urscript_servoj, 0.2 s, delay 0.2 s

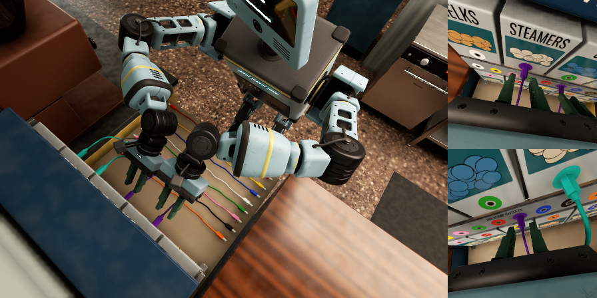R joints 141 20 -105 86 -112 65 -102, 690 -73 205, 70 3 -71, -4 -100 -8, 28. L joints 145 17 -100 81 -108 72 -111, 688 68 276, 72 1 -69, 2 -100 0, 28. Torso joints 372. Base. Camera 734 234 899, -39 -23 -89, -61 79 7
servoj([2.4560, 0.3472, -1.8327, 1.4953, -1.9503, 1.1317, -1.7771]) # right
rq_move(191) # right
servoj([2.5323, 0.3002, -1.7509, 1.4094, -1.8880, 1.2568, -1.9331]) # left
rq_move(191) # left
set_torso([0.372])
set_base([0.000, 0.000, 0.0000])

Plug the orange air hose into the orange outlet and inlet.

servoj([2.5647, 0.4376, -1.8484, 1.7942, -1.9359, 1.3788, -1.4467]) # right
servoj([2.6581, 0.3776, -1.7733, 1.7306, -1.8505, 1.5023, -1.5647]) # left
